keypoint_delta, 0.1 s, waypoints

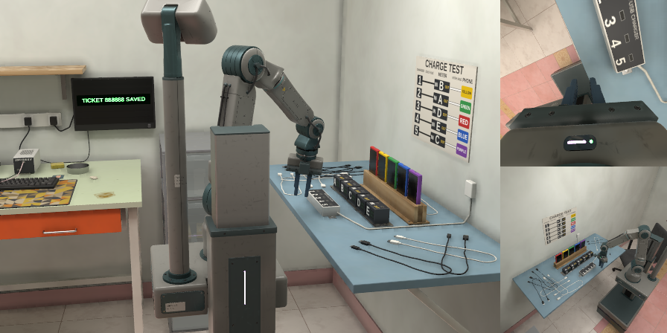R 165 587 1911, -9 99 9, 98 11 -14, 23. Base. Camera 670, 0 25 97, 100 0 0

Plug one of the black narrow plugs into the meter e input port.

R546514426479483545464499514 B500500499
